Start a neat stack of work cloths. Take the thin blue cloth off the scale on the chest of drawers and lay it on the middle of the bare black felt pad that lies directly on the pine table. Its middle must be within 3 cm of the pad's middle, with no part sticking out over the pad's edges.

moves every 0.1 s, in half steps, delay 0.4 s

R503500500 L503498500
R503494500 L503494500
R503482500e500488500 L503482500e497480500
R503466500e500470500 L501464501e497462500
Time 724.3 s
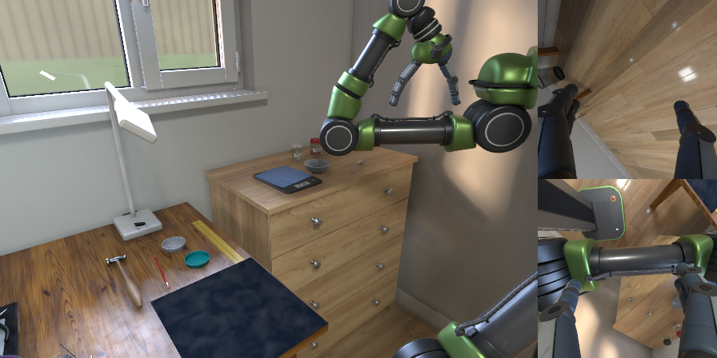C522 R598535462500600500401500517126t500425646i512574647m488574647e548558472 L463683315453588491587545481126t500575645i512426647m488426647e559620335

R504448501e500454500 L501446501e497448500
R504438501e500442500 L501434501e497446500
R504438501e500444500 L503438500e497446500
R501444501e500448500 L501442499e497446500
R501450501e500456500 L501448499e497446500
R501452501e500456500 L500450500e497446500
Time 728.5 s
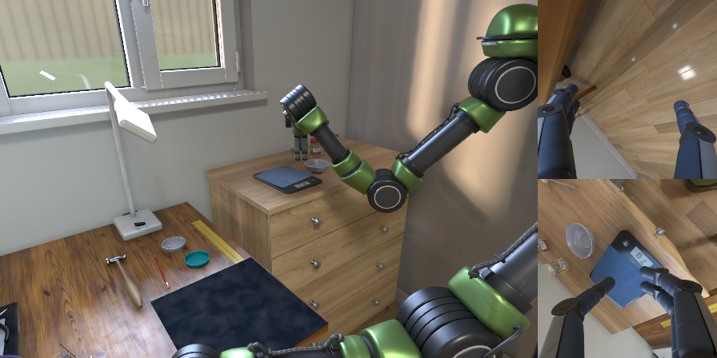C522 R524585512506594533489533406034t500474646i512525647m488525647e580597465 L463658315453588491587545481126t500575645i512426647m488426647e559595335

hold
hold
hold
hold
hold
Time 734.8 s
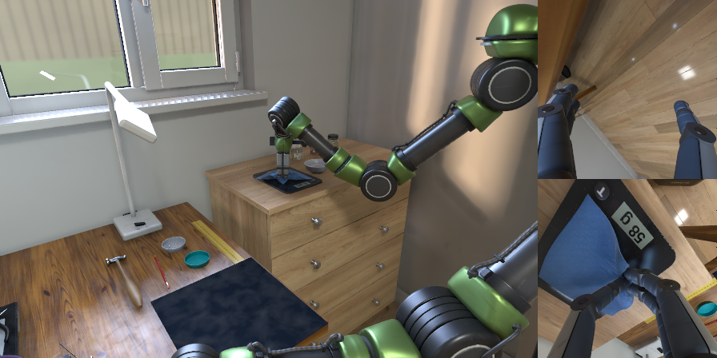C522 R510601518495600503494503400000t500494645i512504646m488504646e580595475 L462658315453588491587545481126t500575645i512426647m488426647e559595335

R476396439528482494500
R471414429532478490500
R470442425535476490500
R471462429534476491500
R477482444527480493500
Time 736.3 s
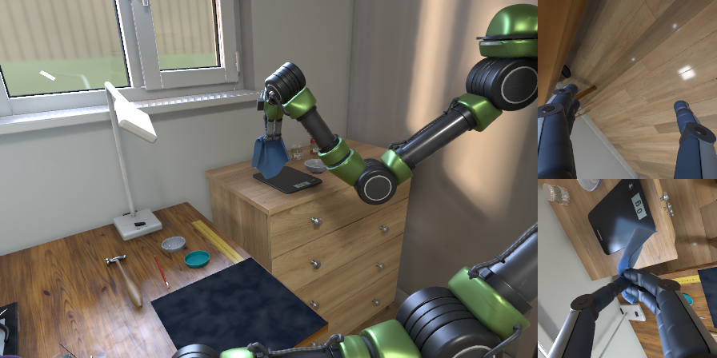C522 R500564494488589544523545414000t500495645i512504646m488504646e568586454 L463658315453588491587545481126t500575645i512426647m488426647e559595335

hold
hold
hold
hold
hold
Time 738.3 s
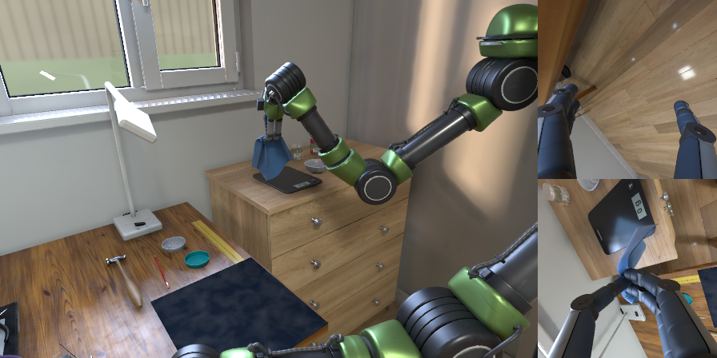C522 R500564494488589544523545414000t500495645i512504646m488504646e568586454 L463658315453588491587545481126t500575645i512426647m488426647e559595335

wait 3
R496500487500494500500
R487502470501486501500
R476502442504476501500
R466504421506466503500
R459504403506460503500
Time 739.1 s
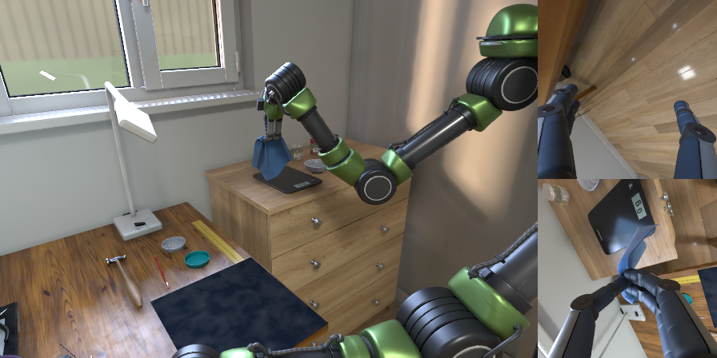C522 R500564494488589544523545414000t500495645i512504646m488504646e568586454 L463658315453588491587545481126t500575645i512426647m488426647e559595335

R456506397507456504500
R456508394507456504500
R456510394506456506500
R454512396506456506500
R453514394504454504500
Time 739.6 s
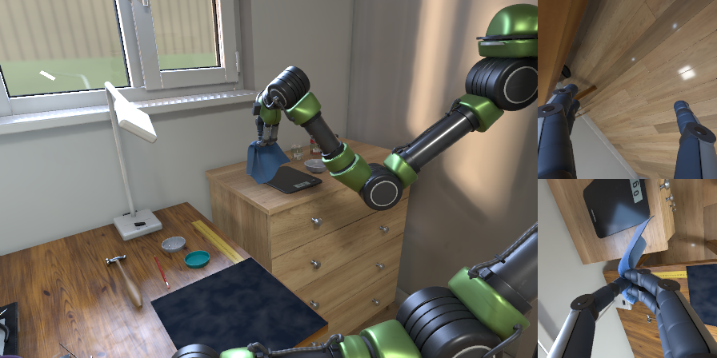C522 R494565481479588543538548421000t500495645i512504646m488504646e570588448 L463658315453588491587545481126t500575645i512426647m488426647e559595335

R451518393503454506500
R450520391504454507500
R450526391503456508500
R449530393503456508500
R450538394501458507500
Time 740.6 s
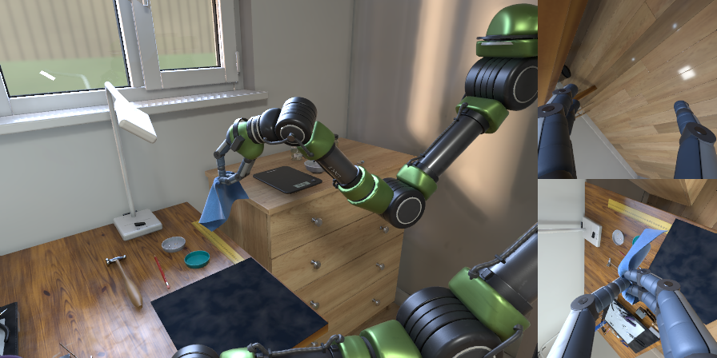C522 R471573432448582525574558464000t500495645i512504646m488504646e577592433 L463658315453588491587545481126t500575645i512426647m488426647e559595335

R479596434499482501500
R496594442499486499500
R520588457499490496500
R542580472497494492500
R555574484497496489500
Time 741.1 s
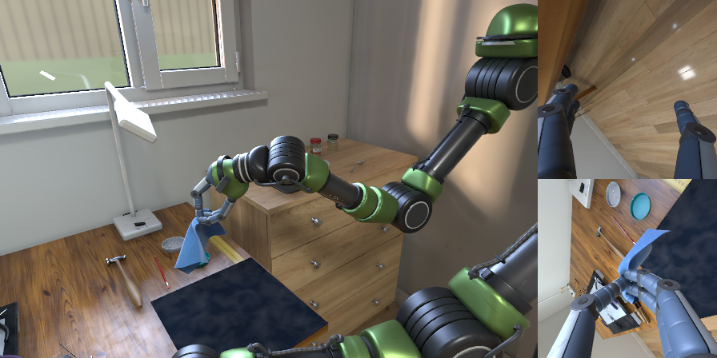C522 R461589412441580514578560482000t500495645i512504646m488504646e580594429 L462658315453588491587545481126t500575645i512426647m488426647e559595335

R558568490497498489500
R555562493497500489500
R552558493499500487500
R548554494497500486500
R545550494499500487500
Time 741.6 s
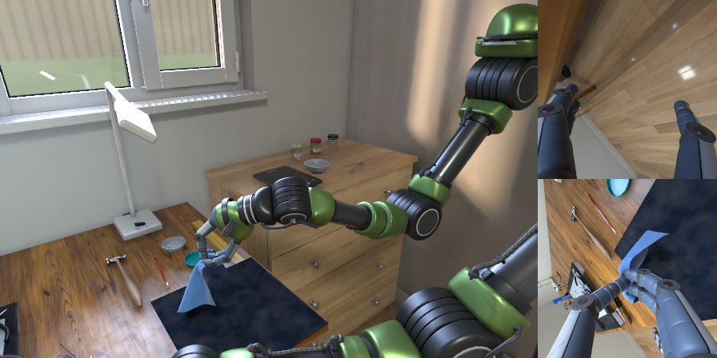C522 R465609402444582509581557487000t500495645i512504646m488504646e586599429 L463658315453588491587545481126t500575645i512426647m488426647e559595335

R545550494497500489500
R545546494497500489500
R544542496497500489500
R541538496497500489500
R540538494499500490500
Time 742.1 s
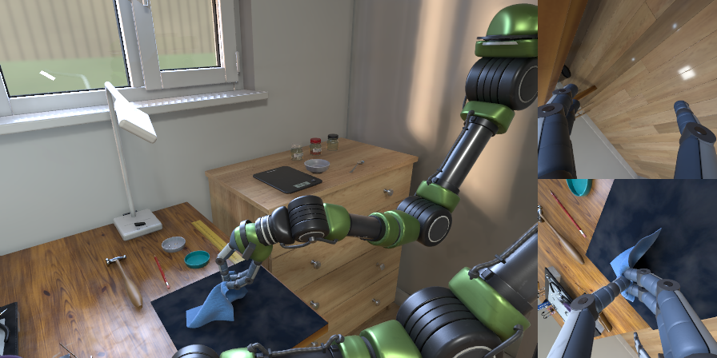C522 R476622401452587508586548486000t500495645i512504646m488504646e594604430 L463658315453588491587545481126t500575645i512426647m488426647e559595335

R540536494499500490500
R537532494499500490500
R533526496499500490500
R520516497
R511508500
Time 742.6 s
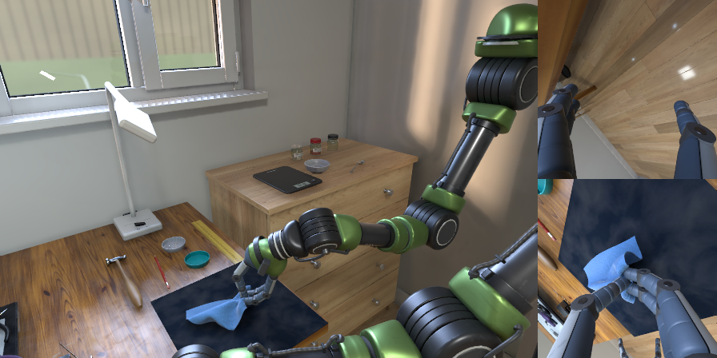C522 R485632399459591506590541485000t500495645i512503646m488504646e599608432 L463658315453588491587545481126t500575645i512426647m488426647e559595335

hold
hold
hold
hold
R501496501t500520488i500485492m500485492
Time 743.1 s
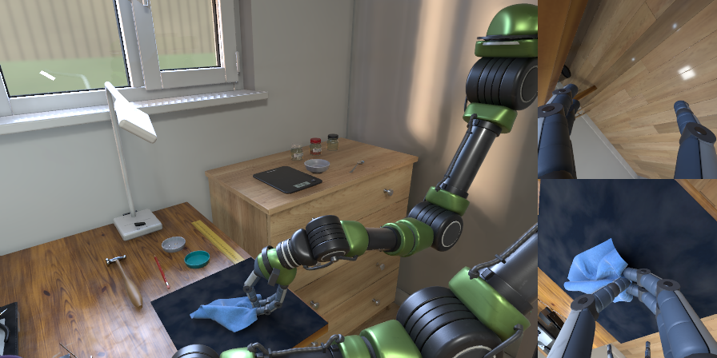C522 R491637398465593506592536485000t500495645i512503646m488504646e602609433 L463658315453588491587545481126t500575645i512426647m488426647e559595335

R504494501t500498498i500506499m500506499
R504492501t500475501i500530501m500530501
R506492500t500461501i500537501m500537501
R504492501t500466501i500531500m500531500
R504492501i500517499m500517499
R506490500
R508486500t500498500
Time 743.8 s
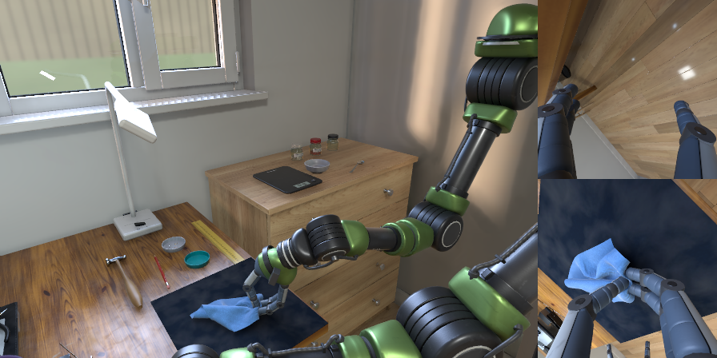C522 R492637398465593505592536485020t500482645i512519647m488519647e602609433 L463658315453588491587545481126t500575645i512426647m488426647e559595335

R516470499m500501500
R524450498
R533422496
R542402494
R547392493
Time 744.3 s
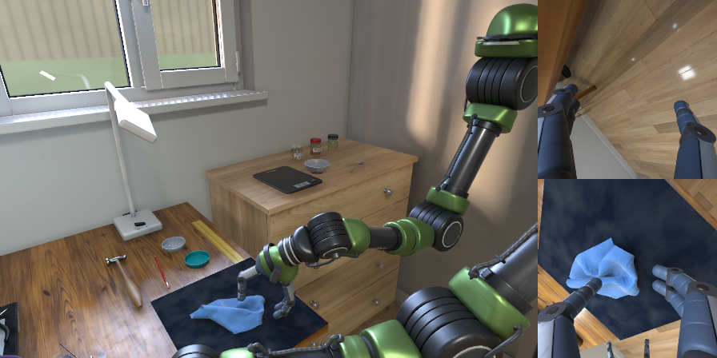C522 R492635398465593505592536485070t500456645i512542647m488543646e602609432 L463658315453588491587545481126t500575645i512426647m488426647e559595335

R548396494
R541414496
R531438497
R517464497
hold
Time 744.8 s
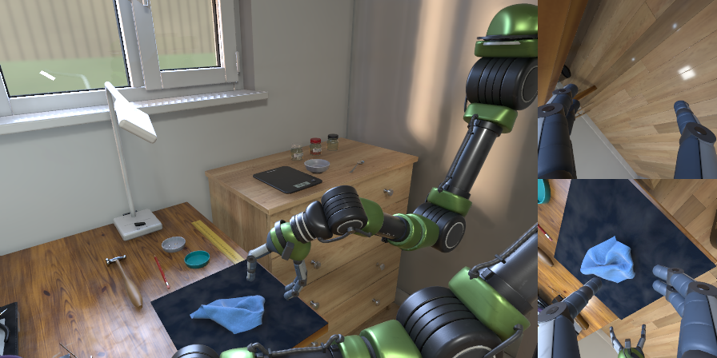C522 R499619397464593505592536485070t500456645i512543647m488543647e603609431 L463658315453588491587545481126t500575645i512426647m488426647e559595335

hold
hold
hold
hold
R503498503
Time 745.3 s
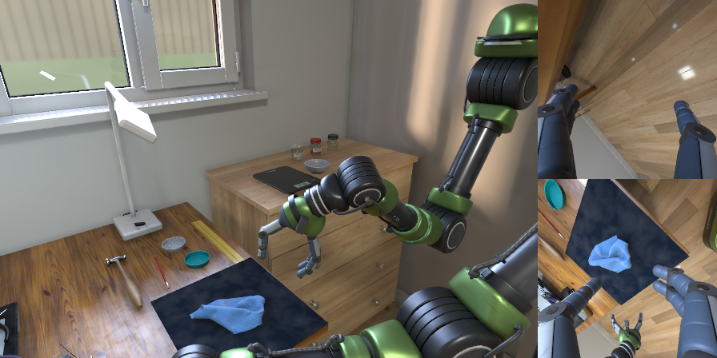C522 R505606396465593505592536485070t500456645i512543647m488543647e602608429 L463658315453588491587545481126t500575645i512426647m488426647e559595335

hold
hold
hold
hold
hold
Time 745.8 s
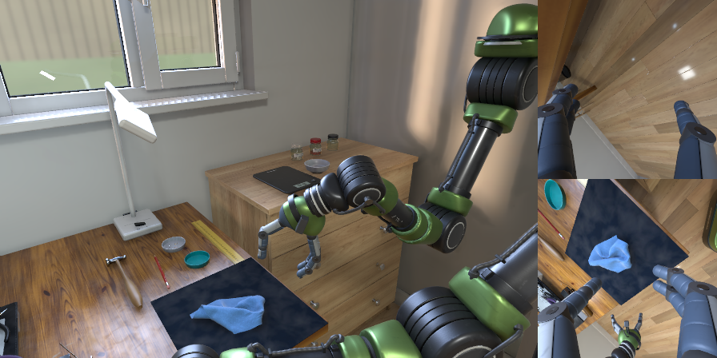C522 R505606396465593505592536485070t500456645i512543647m488543647e602608429 L463658315453588491587545481126t500575645i512426647m488426647e559595335

hold
hold
hold
hold
hold
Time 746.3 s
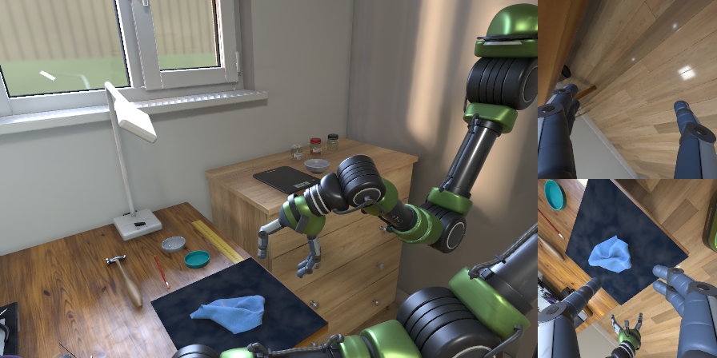C522 R505606396465593505592536485070t500456645i512543647m488543647e602608429 L463658315453588491587545481126t500575645i512426647m488426647e559595335

done
